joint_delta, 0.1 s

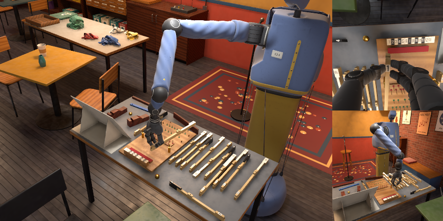R joints 106 47 -143 81 -53 17 -127, 802 -567 156, -4 -1 -100, -32 -95 3, 6, tips 0 -15 175, 15 14 177, -15 15 178. Torso joints 861. Base. Camera 1999 87 1293, -75 -37 -55, -45 89 2

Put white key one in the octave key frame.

R455511549467481479417494t500521489i500483492m500482492 B500500500
